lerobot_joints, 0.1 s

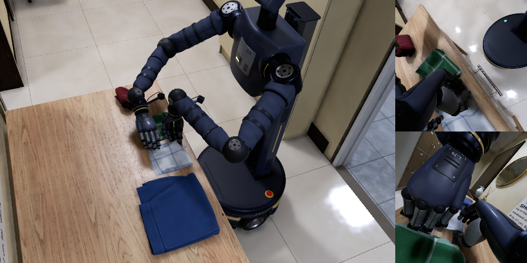R joints 58 18 -74 69 122 -44 -70, 539 102 830, -5 50 -86, 3 87 50, 30, tips 15 24 124, 21 69 126, 4 70 125, -12 69 121, -28 72 109. L joints 66 31 -79 108 68 -88 -17, 439 102 829, 5 53 -85, -2 85 53, 31, tips 15 -24 124, 21 -70 125, 4 -69 125, -12 -70 121, -28 -72 109. Torso joints 652. Base. Camera 838 1079 2046, -30 -60 -74, -92 38 6
{"right_j1.pos": 57.8, "right_j2.pos": 17.5, "right_j3.pos": -73.5, "right_j4.pos": 69.3, "right_j5.pos": 122.1, "right_j6.pos": -44.4, "right_j7.pos": -70.5, "right_grip.pos": 32, "right_thumb_x.pos": 15.2, "right_thumb_y.pos": 24.2, "right_thumb_z.pos": 124.0, "right_index_x.pos": 21.0, "right_index_y.pos": 69.4, "right_index_z.pos": 125.5, "right_middle_x.pos": 3.9, "right_middle_y.pos": 69.6, "right_middle_z.pos": 125.2, "right_ring_x.pos": -12.2, "right_ring_y.pos": 69.3, "right_ring_z.pos": 121.2, "right_little_x.pos": -27.9, "right_little_y.pos": 71.8, "right_little_z.pos": 109.2, "left_j1.pos": 65.6, "left_j2.pos": 31.4, "left_j3.pos": -78.9, "left_j4.pos": 108.0, "left_j5.pos": 68.2, "left_j6.pos": -88.3, "left_j7.pos": -16.6, "left_grip.pos": 32, "left_thumb_x.pos": 15.0, "left_thumb_y.pos": -23.8, "left_thumb_z.pos": 124.3, "left_index_x.pos": 21.1, "left_index_y.pos": -69.6, "left_index_z.pos": 125.4, "left_middle_x.pos": 4.1, "left_middle_y.pos": -69.2, "left_middle_z.pos": 125.1, "left_ring_x.pos": -12.4, "left_ring_y.pos": -70.1, "left_ring_z.pos": 121.3, "left_little_x.pos": -27.6, "left_little_y.pos": -72.0, "left_little_z.pos": 109.2, "t1.pos": 651.7, "forward.pos": 0.0, "left.pos": 0.0, "turn_left.pos": 0.0}

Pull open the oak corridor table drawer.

{"right_j1.pos": 57.9, "right_j2.pos": 17.7, "right_j3.pos": -73.4, "right_j4.pos": 69.4, "right_j5.pos": 122.1, "right_j6.pos": -44.6, "right_j7.pos": -70.4, "right_grip.pos": 31, "right_thumb_x.pos": 15.2, "right_thumb_y.pos": 24.2, "right_thumb_z.pos": 124.0, "right_index_x.pos": 21.0, "right_index_y.pos": 69.2, "right_index_z.pos": 125.5, "right_middle_x.pos": 3.8, "right_middle_y.pos": 69.4, "right_middle_z.pos": 125.1, "right_ring_x.pos": -12.2, "right_ring_y.pos": 69.4, "right_ring_z.pos": 121.2, "right_little_x.pos": -27.8, "right_little_y.pos": 71.9, "right_little_z.pos": 109.2, "left_j1.pos": 65.7, "left_j2.pos": 31.0, "left_j3.pos": -78.9, "left_j4.pos": 107.8, "left_j5.pos": 68.2, "left_j6.pos": -88.5, "left_j7.pos": -16.5, "left_grip.pos": 32, "left_thumb_x.pos": 15.0, "left_thumb_y.pos": -24.1, "left_thumb_z.pos": 124.8, "left_index_x.pos": 20.9, "left_index_y.pos": -70.1, "left_index_z.pos": 125.0, "left_middle_x.pos": 4.0, "left_middle_y.pos": -69.1, "left_middle_z.pos": 125.1, "left_ring_x.pos": -12.4, "left_ring_y.pos": -70.2, "left_ring_z.pos": 121.3, "left_little_x.pos": -27.5, "left_little_y.pos": -72.2, "left_little_z.pos": 109.2, "t1.pos": 651.7, "forward.pos": 0.0, "left.pos": 0.0, "turn_left.pos": 0.0}
